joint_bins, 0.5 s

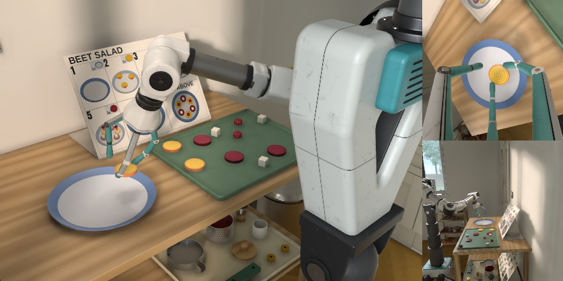R joints 50 21 -55 96 -141 86 33, 593 44 90, 40 16 -90, -83 -34 -43, 56, tips 0 -34 199, 31 17 200, -30 17 199. Torso joints 473. Base. Camera -251 497 686, 65 -58 -49, -65 -76 2

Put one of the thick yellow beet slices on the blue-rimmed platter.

137 84 119 65 118 102 111 60 128 128 128 127 128 128 129 128 128 128 128 128 128
